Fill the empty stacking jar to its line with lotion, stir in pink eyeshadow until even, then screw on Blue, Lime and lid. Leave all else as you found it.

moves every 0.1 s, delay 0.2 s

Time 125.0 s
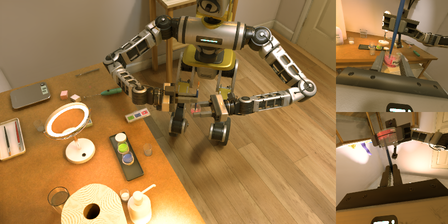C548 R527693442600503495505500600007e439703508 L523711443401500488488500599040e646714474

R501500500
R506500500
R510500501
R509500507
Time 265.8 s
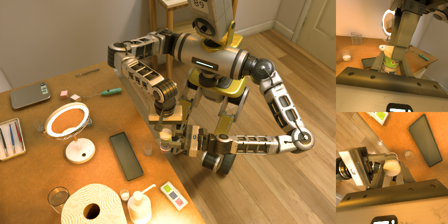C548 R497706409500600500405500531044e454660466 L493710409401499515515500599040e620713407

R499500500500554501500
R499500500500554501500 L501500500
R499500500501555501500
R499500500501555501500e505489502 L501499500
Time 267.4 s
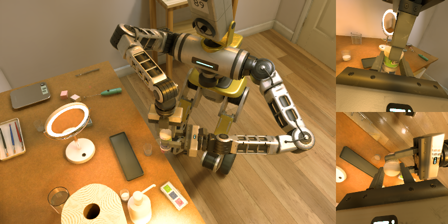C548 R497706409500600500593500464044e462644471 L493710409401500515515500599040e620712406

R500500500500555500500
R500500500500552500500e512488503
R499500500500533500500
R498500499500514501500
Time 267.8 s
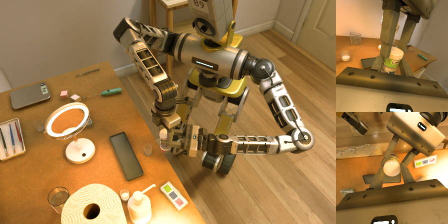C548 R497706409500600500540500408044e466639473 L493709410402500517517500598040e619713407

hold
L502500498
R497500499500503501500 L502500498500497500531
hold
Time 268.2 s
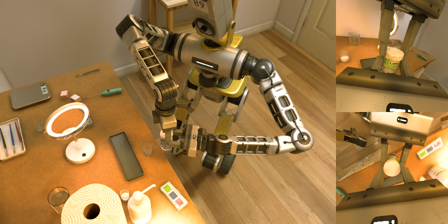C548 R497706409501600500522500403044e466638473 L493709410402499517517500598039e619713407

hold
hold
hold
L505499499
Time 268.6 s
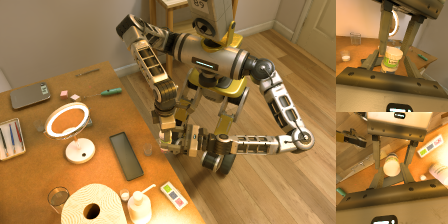C548 R497706409500600500519500402044e467638473 L494709409401500516516500599070e620713407

R500499501 L513498498
R500494501 L524497497
R499487500 L532497495
R494484497 L536496495
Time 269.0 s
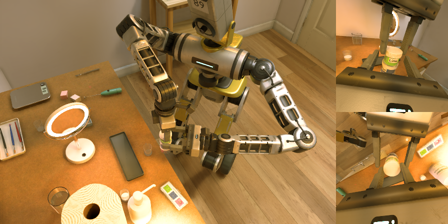C548 R496705409500600500520500402044e467638473 L499709408401500515515500599070e625713409

R487486493 L535496495
R475492486 L527497496e521502517
R464498481 L517498498e512504512
R459503479 L507499498e505502506
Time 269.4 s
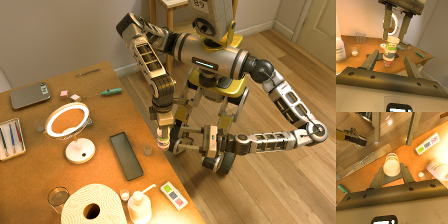C548 R490699406500600500520500402044e466639473 L514707406401500515515500599070e638712417

R460506480
R463512481
R467517483 L500501500
R473521486
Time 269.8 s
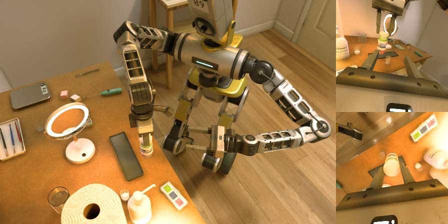C548 R473702397501600500520500402044e463646468 L516707406401500515515500599070e639713419

R481522490
R490522495e493516496
R497520498
R499514500
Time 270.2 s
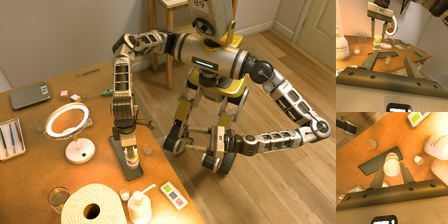C548 R464710393500600500520500402044e461655464 L516707406401500515515500599070e639713419

R500508500
hold
hold
hold
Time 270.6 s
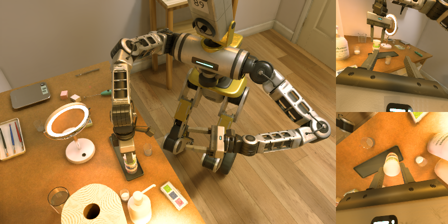C548 R464715392500600500520500402044e460657464 L516707406401500515515500599070e639713419

hold
hold
R501502500500500500522
hold
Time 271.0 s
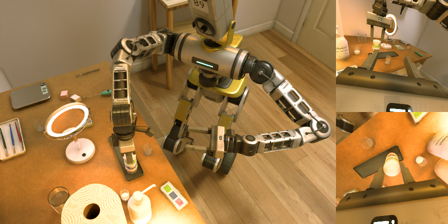C548 R464715392500600500520500402044e460657464 L516707406401500515515500599070e639713419

hold
hold
R500495500
R500488500
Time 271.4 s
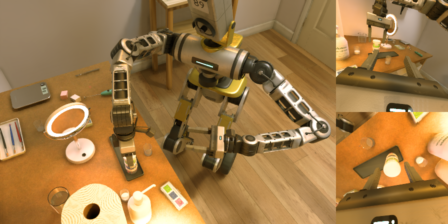C548 R464716392500600500520500402066e460657464 L516707406401500515515500599070e639713419

R500479501
R500471502
R503470511
R506475525
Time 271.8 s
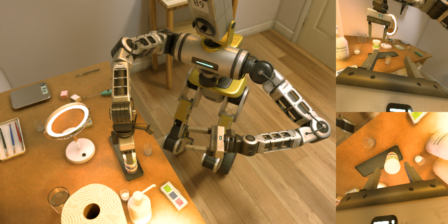C548 R464709393500600500520500402066e461654465 L516707406401500515515500599070e639713419

R508479537
R510481542
R511483543
R511484543
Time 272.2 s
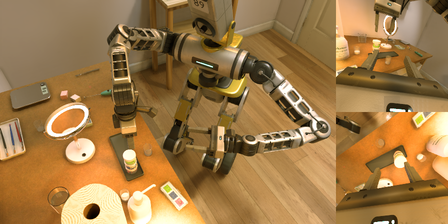C548 R468698407500600499520499402066e454643478 L516707406401499515515500599070e639713419

R509486537
R506490526
R503494515
hold
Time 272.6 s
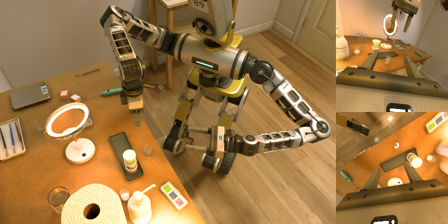C548 R471692421500600499520499402066e449636491 L516707406401499515515500599070e639713419

R501500502
hold
R500500500
hold
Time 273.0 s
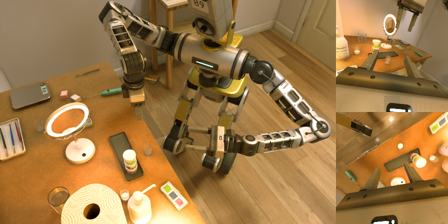C548 R472691424500600500520500402066e449636492 L516707406401499515515500599070e639713419

hold
hold
hold
hold
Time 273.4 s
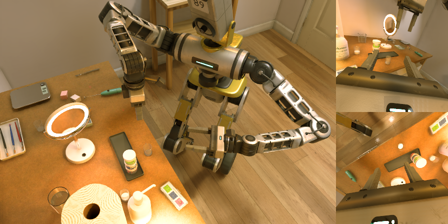C548 R472691424500600500520500402066e449636492 L516707406401500515515500599070e639713419

hold
hold
hold
hold
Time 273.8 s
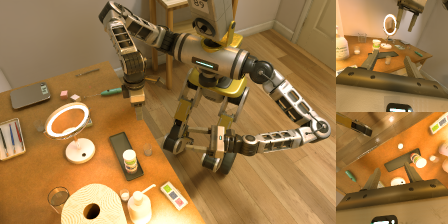C548 R472691424500600500520500402066e449636492 L516707406401500515515500599070e639713419

hold
hold
hold
hold
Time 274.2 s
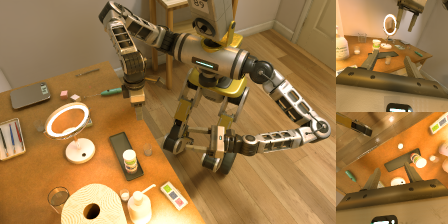C548 R472691424500600500520500402066e449636492 L516707406401500515515500599070e639713419

done
